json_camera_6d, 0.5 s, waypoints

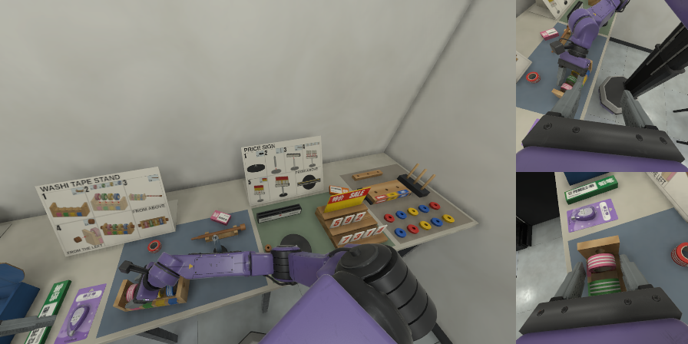R -396 389 577, -71 58 40, -12 -66 74, 64. L -430 341 345, 71 28 64, 38 62 -69, 72. Base. Head -38 42. Camera 1539, 0 -74 -67
{"right": {"position": [-0.396, 0.389, 0.577], "rotation": [-0.693, -0.475, -0.542, -0.123, -0.664, 0.738], "gripper": 0.064}, "left": {"position": [-0.430, 0.341, 0.345], "rotation": [0.593, -0.734, -0.332, 0.377, 0.617, -0.690], "gripper": 0.072}, "base": [0.000, 0.000, 0.000], "head": [-0.655, 0.735]}

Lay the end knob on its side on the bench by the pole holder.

{"right": {"position": [-0.390, 0.376, 0.565], "rotation": [-0.687, -0.481, -0.545, -0.122, -0.663, 0.739], "gripper": 0.067}, "left": {"position": [-0.431, 0.341, 0.345], "rotation": [0.591, -0.737, -0.328, 0.385, 0.615, -0.688], "gripper": 0.072}, "base": [0.000, 0.000, -0.001], "head": [-0.653, 0.735]}
